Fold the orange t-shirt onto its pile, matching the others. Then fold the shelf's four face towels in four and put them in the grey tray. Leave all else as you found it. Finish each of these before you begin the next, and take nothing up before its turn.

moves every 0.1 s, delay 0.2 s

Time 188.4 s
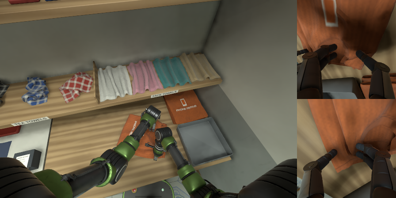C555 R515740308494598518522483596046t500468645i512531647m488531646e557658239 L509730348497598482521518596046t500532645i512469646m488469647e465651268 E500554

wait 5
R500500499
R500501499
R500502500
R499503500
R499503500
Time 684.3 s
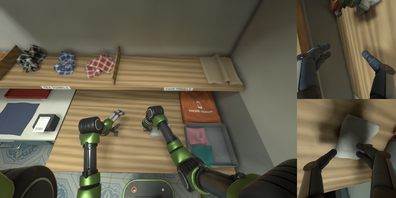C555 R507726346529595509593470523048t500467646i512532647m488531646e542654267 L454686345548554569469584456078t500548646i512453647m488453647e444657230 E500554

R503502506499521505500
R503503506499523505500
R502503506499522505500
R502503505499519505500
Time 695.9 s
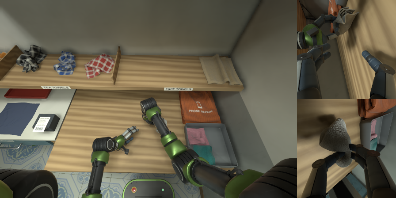C555 R517713348560580490579440487005t500489644i512512646m488510647e537651274 L477709328566543561469590471078t500548646i512453647m488453647e440653214 E500554

L544519490504502496500
L547518491503502496500
L548517492503502497500
L545514494503502497500
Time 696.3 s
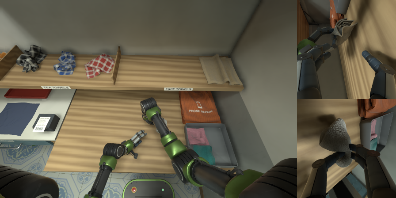C555 R517713348560580490579440487005t500489644i512512646m488510647e537651274 L490715325569537562472593475078t500548646i512453647m488453647e433653216 E500554

L540512495503502497500
L532508497
L525506497501501498500
L516503498
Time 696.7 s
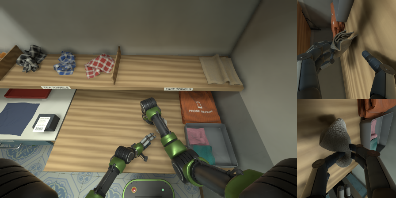C555 R517713348560580490579440487005t500489644i512512646m488510647e537651274 L503719323571533562475594478078t500548646i512453647m488453647e430654221 E500554

hold
hold
hold
hold
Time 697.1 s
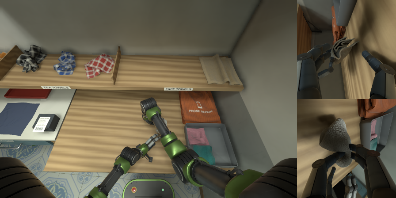C555 R517713348560580490579440487005t500489644i512512646m488510647e537651274 L509721323572532562476595479078t500548646i512453647m488453647e430655224 E500554

L500500499499499498500
L499500500498498496500
L499500500496496493500
L499499501495494490500
L499499501492492487500
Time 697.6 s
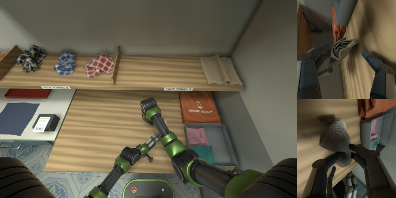C555 R517713348560580490579440487005t500489644i512512646m488510647e537651274 L509721323572531562479595478078t500548646i512453647m488453647e430655224 E500554

L498499501491491484500
L498499501490490483500
L498499501489490482500
L498499501489489481500
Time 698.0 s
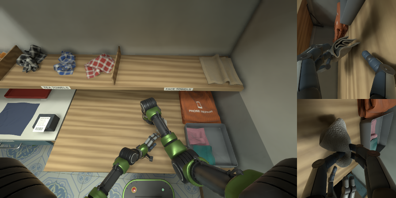C555 R517713348560580490579440487005t500489644i512512646m488510647e537651274 L509721324571526566495595468078t500548646i512453647m488453647e431655224 E500554

L498499501489489481500
L499499501489489481500
L499499501489490481500
L499499501489490482500
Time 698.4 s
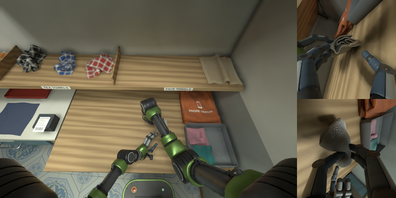C555 R517713348560580490579440487005t500489644i512512646m488510647e537651274 L508720324567520571518589458078t500548646i512453647m488453647e432655223 E500554

L498498502489490482500
L498499501490489482500
L498498502490489481500
L499499501489489481500
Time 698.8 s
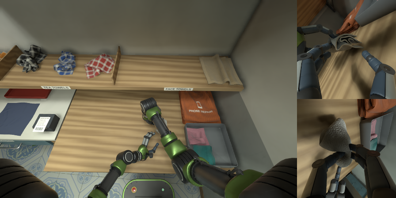C555 R517713348560580490579440487005t500489644i512512646m488510647e537651274 L507720325562516576541577451078t500548646i512453647m488453647e432655224 E500554

L499498501489490481500
L499499501489490481500
L499499501489490481500
L499499502490489482500
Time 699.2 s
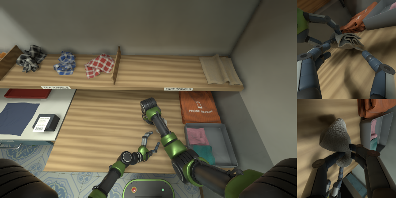C555 R517713348560580490579440487005t500489644i512512646m488510647e537651274 L507720326557514581559562449078t500548646i512453647m488453647e432655224 E500554

L499498502489489482500
L498498502489489482500
L498498501489489481500
L499498501490490481500
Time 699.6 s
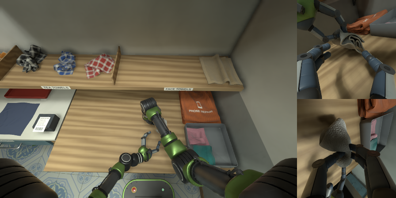C555 R517713348560580490579440487005t500489644i512512646m488510647e537651274 L506720327548513586577540451078t500548646i512453647m488453647e432656225 E500554

L499499501490490482500
L499499501491490483500
L499499501492492486500
L499499500493493489500
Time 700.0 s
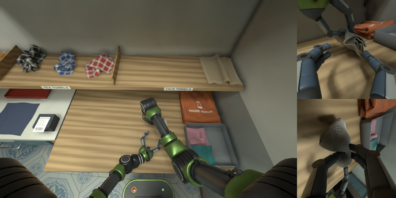C555 R517713348560580490579440487005t500489644i512512646m488510647e537651274 L505719328541514590589517457078t500548646i512453647m488453647e432656226 E500554

L499499500495495491500
hold
hold
hold
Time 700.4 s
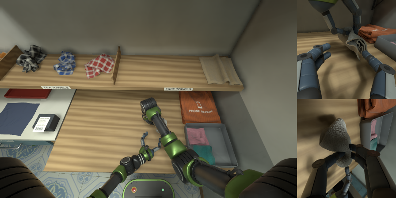C555 R517713348560580490579440487005t500489644i512512646m488510647e537651274 L505719328536517592593502463078t500548646i512453647m488453647e431656227 E500554

hold
hold
L501499500t500508500i500492500m500491500
L501499501500499500500t500517500i500483500m500483500
L501500502t500524500i500476500m500476500
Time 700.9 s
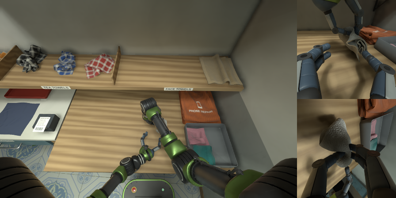C555 R517713348560580490579440487005t500489644i512512646m488510647e537651274 L505719328536516592593501463081t500550646i512452647m488451647e431656227 E500554

L502500503500498500500t500520500i500480500m500481500
L502500503500497500500
L502500504500497500500m500496500
L501500504500496499500
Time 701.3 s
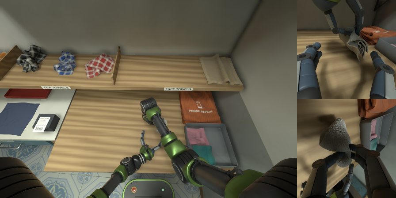C555 R517713348560580490579440487005t500489644i512512646m488510647e537651274 L505719329534516593594501465126t500574646i512426647m488427647e431656228 E500554

L501500505500496499500
L501500504500496500500
L501500504500497500500
L500500503500497500500
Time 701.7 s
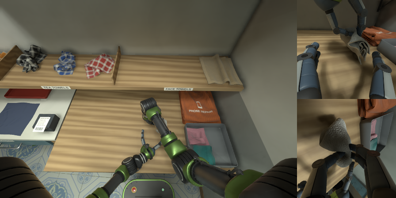C555 R517713348560580490579440487005t500489644i512512646m488510647e537651274 L505719331530516594595500469126t500575646i512426647m488426647e432656230 E500554

L498500503501496500500
L497500503501496500500
L496500502501496500500
L496499502
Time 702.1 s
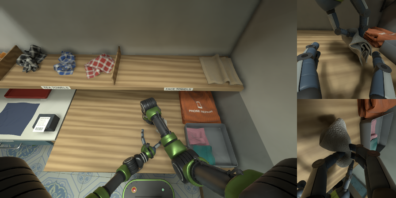C555 R517713348560580490579440487005t500489644i512512646m488510647e537651274 L505719332527516595596500473126t500575646i512426647m488426647e432656231 E500554

L497499501500497500500
L497499501
L498499500500498500500
hold
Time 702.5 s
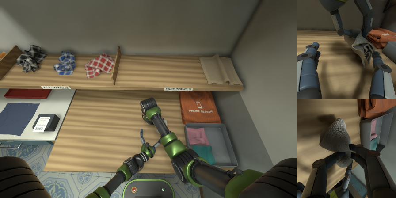C555 R517713348560580490579440487005t500489644i512512646m488510647e537651274 L503719333524516596597500476126t500575646i512426647m488426647e432656231 E500554

hold
L500500499
hold
hold
hold
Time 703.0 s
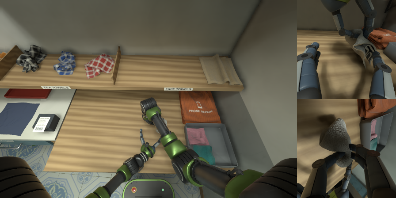C555 R517713348560580490579440487005t500489644i512512646m488510647e537651274 L503719333523516596597500477126t500575646i512426647m488426647e432656231 E500554

L500499501
L500499502501500500500
L499499504
L499500506
L499499509
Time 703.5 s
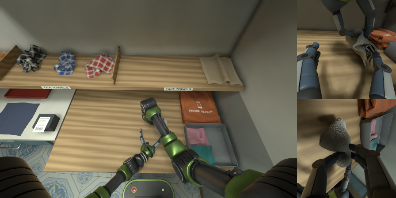C555 R517713348560580490579440487005t500489644i512512646m488510647e537651274 L503719334523515596597500477126t500575646i512426647m488426647e432657231 E500554

L499499511
L499499512
L500500512
L500500512
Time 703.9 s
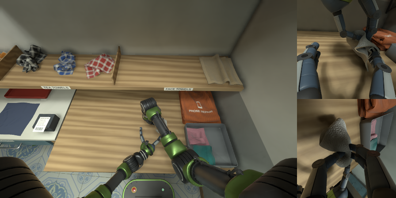C555 R517713348560580490579440487005t500489644i512512646m488510647e537651274 L502719338523515596597500477126t500575646i512426647m488426647e434657232 E500554

L501500512
L501499512
L501500512
L501500511
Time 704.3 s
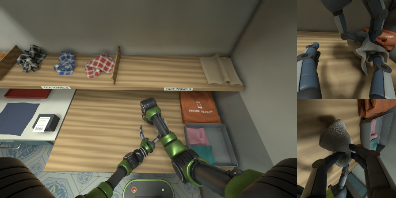C555 R517713348560580490579440487005t500489644i512512646m488510647e537651274 L502719342523515596597500477126t500575646i512426647m488426647e437657235 E500554

L501500510
L501499507
L501499505t500499500
hold
